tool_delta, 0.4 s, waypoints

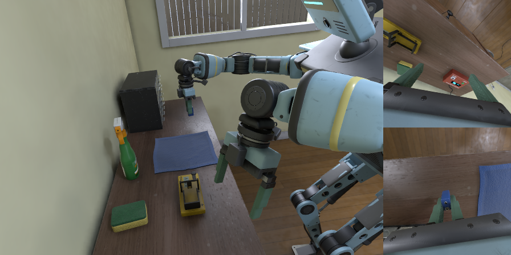R -52 452 997, 0 100 0, 27 0 -96, 17. L 62 362 353, -29 94 -17, 49 -1 -87, 110. Camera 528, -4 48 88, 100 9 0

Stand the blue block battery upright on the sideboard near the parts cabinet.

R504443522501500503483 L500500500500500500500
